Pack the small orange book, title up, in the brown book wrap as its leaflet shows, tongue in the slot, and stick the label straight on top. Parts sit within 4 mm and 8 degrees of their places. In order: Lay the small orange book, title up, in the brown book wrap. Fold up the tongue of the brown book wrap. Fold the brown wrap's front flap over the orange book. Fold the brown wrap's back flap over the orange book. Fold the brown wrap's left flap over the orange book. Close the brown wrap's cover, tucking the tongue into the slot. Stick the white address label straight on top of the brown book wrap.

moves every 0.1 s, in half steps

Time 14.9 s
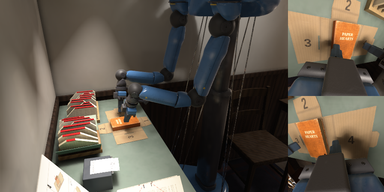C524 R457664551496594466464530588000e533618599 L469659514474593527474466591000e562617503

R467512598529502496500 L468506602514502492500
R466512596529502496500 L468508602514502492500
R470510588529500496500 L467514601513500493500
R475506578525500497500 L469520597513500493500
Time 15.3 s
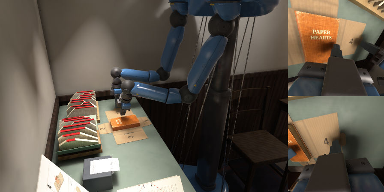C524 R449666574499599489466510593000e526617600 L461660539480591537473459587000e552614507

R482506560519502499500 L473530589514500495500
R486504539514502499500 L476540576512500496500
R492504520 L484542556509500496500
L490534537506500498500
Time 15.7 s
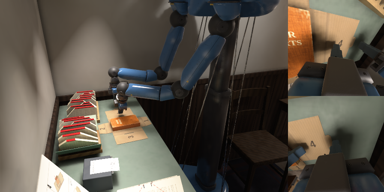C524 R445666584500600500466500594000e523616600 L456668556484588544471453583000e543610512

R500502500 L493528517
L498522504
hold
L502512499
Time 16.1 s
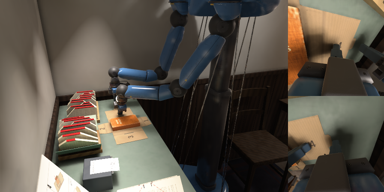C524 R446666584500600500466500594000e523616600 L455671559483587546471451582000e541609513

L502512499500500497500
hold
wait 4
R497502500
hold
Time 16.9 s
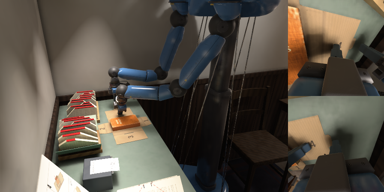C524 R445666584500600500467500594000e523616600 L455671559484587546471451582000e541608513

hold
hold
R498516497503500500500
R496528495506500501500
R499528496
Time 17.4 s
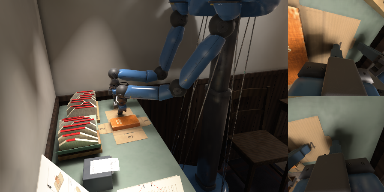C524 R445668583500600501467499594000e523616599 L455671559484587546471451582000e541608513

R499522496
R499518496
R500514497
R500510497
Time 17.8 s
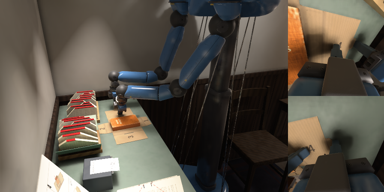C524 R445672582499600502467498594000e523616599 L455671559484587546471451582000e541608513

R501508494
R503510493
R503510493
R503508493
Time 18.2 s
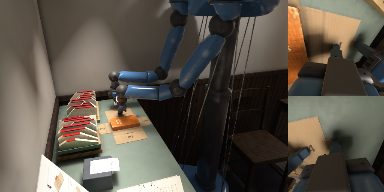C524 R445672582499600503467497594000e524616599 L455671559484587546471451582000e541608513

hold
R503504493496498498500
R503502493495498496500
R503498493493500497500
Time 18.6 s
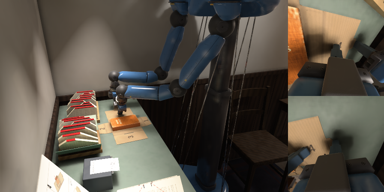C524 R446672582500600502466498594000e523616599 L455671559484587546471451582000e541609513

R503496493493500497500
R501494492492500496500
R503494490489500495500
R503494490488500497500
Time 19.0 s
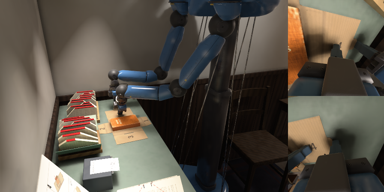C524 R446670581501600497467504594000e523616600 L455671558484587546471451582000e541609513

R503494488486498495500
R505496486489498495500
R504500485492500496500
R505506484492500496500
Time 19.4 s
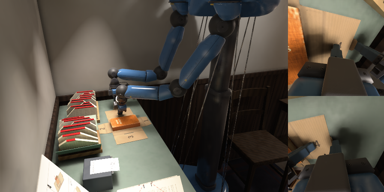C524 R446668579504599490466511594000e522615600 L455671558484587546471451582000e541608513

R505510484493500497500
R504510485
R502508486
R503510488
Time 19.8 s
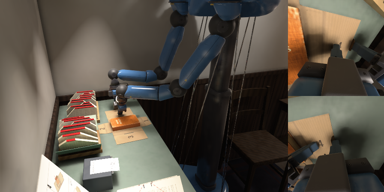C524 R448669576505599487467514593000e523616600 L455671558484587546471451582000e541608513

R502512489
R501514492
R501512494
R500510497
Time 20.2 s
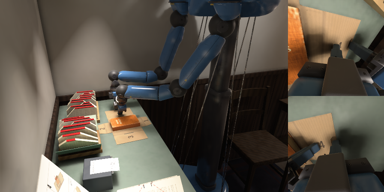C524 R448671574505599487467514593000e523616600 L455671558484587546471451582000e541608513

R499504498
R498486501
R498470501
R501462494
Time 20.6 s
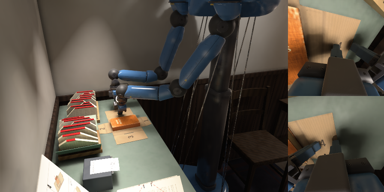C524 R448668574505599487467514593000e523616600 L455671558484587546471451582000e541608513

R504466485
R502482489
R499496496
hold
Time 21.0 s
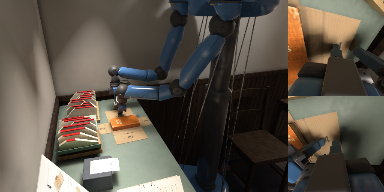C524 R449663572505599487467514593000e523616599 L455671558484587546471451582000e541608513

hold
R498504501
hold
R498504501
hold
R498504501
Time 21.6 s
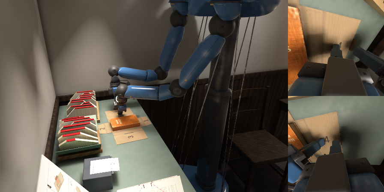C524 R449663572505599487467514593000e523616599 L455671558484587546471451582000e541608513

hold
hold
R499502496498494501500 L506488495497500500500
R499500491497486502500 L519464489496500498500
R500496483496478505500 L545458480489500495500
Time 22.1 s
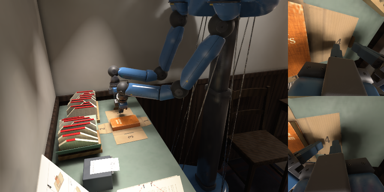C524 R449663571505599485460515590000e523616599 L458666557485589544470454583000e543610513

R502492479496472505500 L572468470481500494500
R505492476496466505500 L590474467478500494500
R504492475495466506500 L593482465477500492500
R504494475495466506500 L595496464476500490500
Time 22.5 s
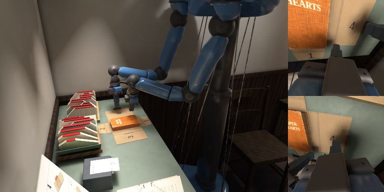C524 R450660566504598483438516577000e523616598 L477660550489595529468470590000e557616511

R501496474495466506500 L593510462476500490500
R502496469495466506500 L593520462476500490500
R503498463495466506500 L592524463476500490500
R505500459495466506500 L586524465477500492500
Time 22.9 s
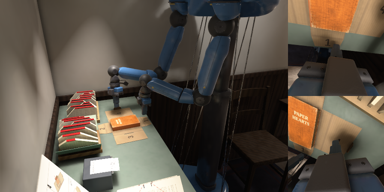C524 R450659560504598481421515560000e522615596 L495663543495599513467486593000e572619508

R506502454495464506500 L575520468480500492500
R505504449495464506500 L558516475485500493500
R504506448495466506500 L540512484489500495500
R503508446495466506500 L520508490
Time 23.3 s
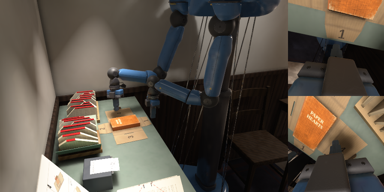C524 R451660549505597478407513535000e521614593 L508666537499600501466499594000e581620505

R506508446495466506500
R506506446495466506500
R506506446496466508500
R506506446494466509500
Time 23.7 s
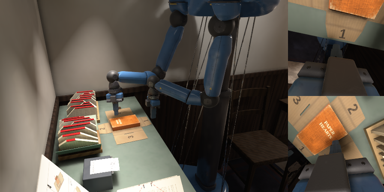C524 R453661535506597476400508506000e519613588 L509666537500600500466500594000e581620504

R506506446493466507500 L501502502
R506506446495466506500
R506506446495466506500
R504506450495468506500
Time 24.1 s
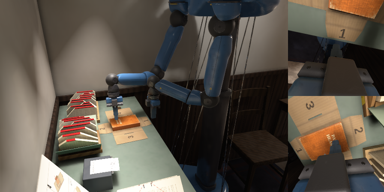C524 R454662523508596474402502479000e516611583 L509666537500600500466500594000e581620504

R504508458496474505500
R503514470497482502500
R504522482498488501500 L500502500
R501524492498494501500
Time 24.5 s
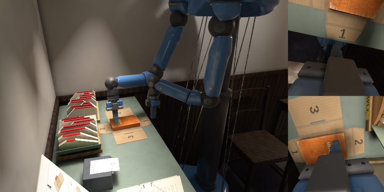C524 R455664517509596473406500466000e514609580 L509666537500600500466500594000e581620504

R500524497
R500526500
hold
hold
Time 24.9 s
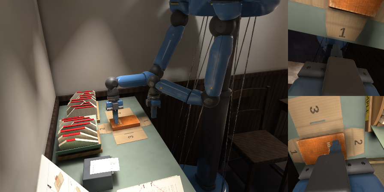C524 R455664517509596473406499466000e514608579 L510666537500600500466500594000e581620504

hold
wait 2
L493504497
L490504497
hold
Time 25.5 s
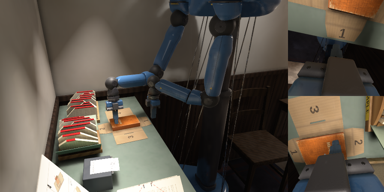C524 R455664517509596473406499466000e514608579 L509666537500600500466500594000e581620505

hold
L494516495501502494500
L493526493501502492500
L491526494
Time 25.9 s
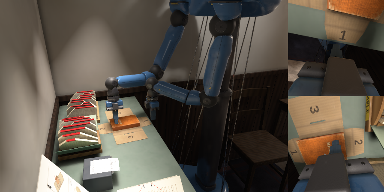C524 R455664517509596473406499466000e514608579 L509669537503600501467500594000e580620505

L491522494
L492518496
L492516496
L490510497
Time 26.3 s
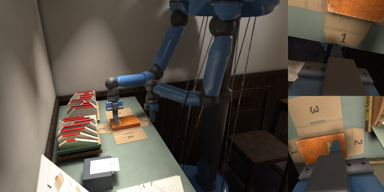C524 R455664517509596473406499466000e514608579 L508672536503600501467500594000e579620505

L489508495
L486510495
L486508495
L486508495
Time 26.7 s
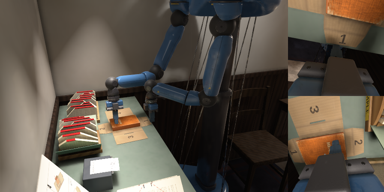C524 R455664517508596473406499466000e514608579 L507672536503600501467500595000e578620505

R502526499 L489506495
L489502495
L489496495500500503500
L488488497499498506500
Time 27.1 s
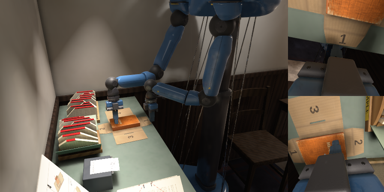C524 R455664517508596473406499466000e514608579 L507671536503600501467500595000e578620505

L486486495497498507500
L484486495497500510500
L484486495497500510500
L481484494497500510500
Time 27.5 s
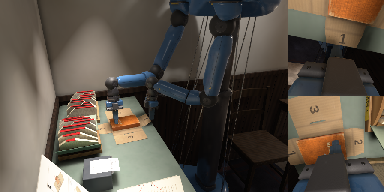C524 R455664517508596473406499466000e514608579 L506667536498600499467500594000e579620505

L480486492497500512500
L477486492497500512500
L477486492497500510500
L474486492497500510500
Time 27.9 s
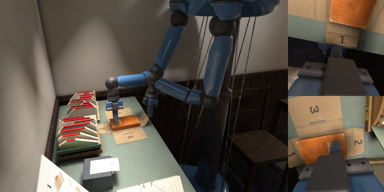C524 R455664517508596473406499466000e514608579 L503663535491600497467500594000e580620505

L473486490499500508500
L471486491500500507500
L470488489502500506500
L470490489505500504500
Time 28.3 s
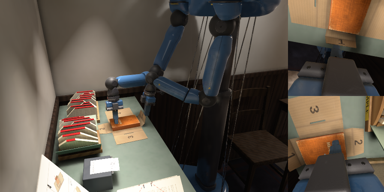C524 R455664517508596473406499466000e514608579 L498659533486599497467498594000e578620505

L469494488510500503500
L466498487514500505500
L466502487516500505500
L466504487522500506500
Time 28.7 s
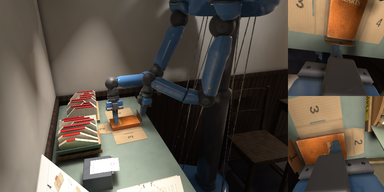C524 R455664517509596473406499466000e514608579 L491658531482598508467486594000e577620505

L466508490526500506500
L470512489532502504500
L473514490534504500500
L479518491534506495500
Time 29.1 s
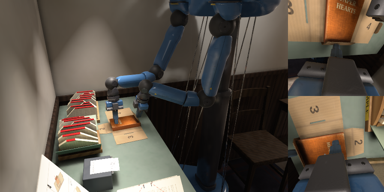C524 R455664517508596473406499466000e514608579 L486660529481593532470463588000e576620504

L483518493533508494500
L489518495527508490500
L492518496518508487500
L496518498512508489500
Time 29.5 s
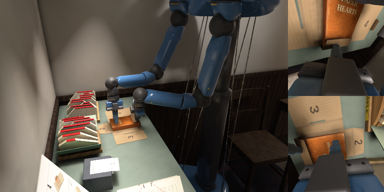C524 R455664517509596473406499466000e514608579 L484662528490586550472449581000e570619503

L499518498507506493500
L501520502
L501520502
L501520502
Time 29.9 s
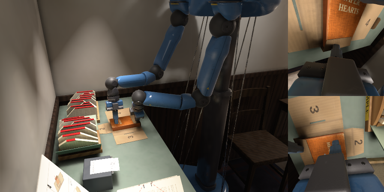C524 R455664517508596473406499466000e514608579 L485664528492585552473448581000e568619502

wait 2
R502518499500500497540
R502510499500500497540
R502500499500500497540
R501492502500500500540 L504518502498500497500
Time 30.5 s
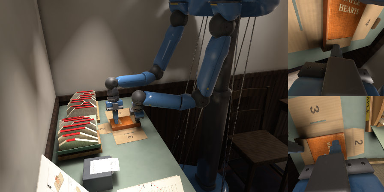C524 R455664517509596474406500466004e514608579 L484664528492585553473448581000e569619502

R493484507503502500540 L513514508
R488486514507502500531 L525510517
R482492520510500500500 L540510528
R482498523511500502500 L547510535
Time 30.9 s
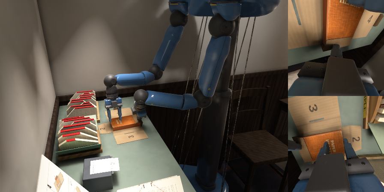C524 R453661520509597478406501466050e513608579 L489664531493585552472448581000e573619503

R480502524512500503500 L553510536
R479504525514500502500 L553510536
R479504525514500502500 L545510529
R480502524514500502500 L532510521
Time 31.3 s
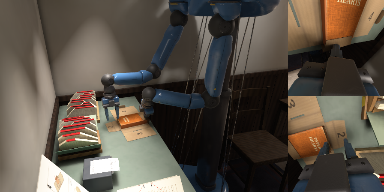C524 R448661525507599488406502467050e510606578 L499664538492585551472449581000e583620503

R481504521514500502500 L515510511
R481506521514500502500 L500510503
R484510519511498502500 L488510497
R486514518508498501500 L478510494
